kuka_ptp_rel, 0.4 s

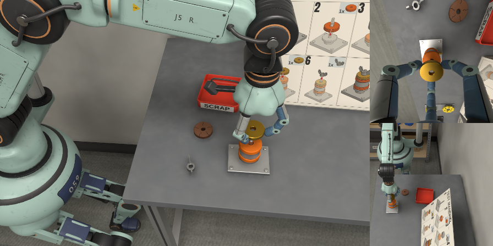R joints -2 26 68 0 76 -55, 560 17 128, 0 0 -100, 54 84 0, 45, tips 0 -30 146, 27 15 146, -26 15 146. Torso joints 155. Base. Camera 511 -375 624, -16 62 -77, 99 14 -9

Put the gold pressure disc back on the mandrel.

PTP_REL {A1 0.03, A2 0.09, A3 0.37, A4 0.00, A5 -0.47, A6 -0.03}
GRIP(29.9)
